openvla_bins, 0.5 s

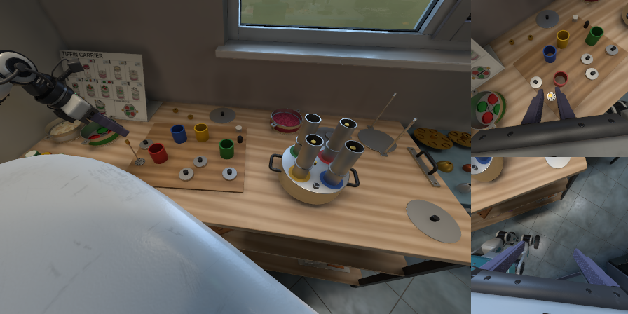R 400 259 109, 0 66 75, 81 44 -39, 128. L -383 -90 588, 28 34 90, 78 46 -42, 30. Base. Head 36 49. Camera 558, 0 -66 -75

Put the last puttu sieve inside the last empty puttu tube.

128 128 128 128 128 128 255 128 132 133 128 128 128 59 128 128 128 128 128
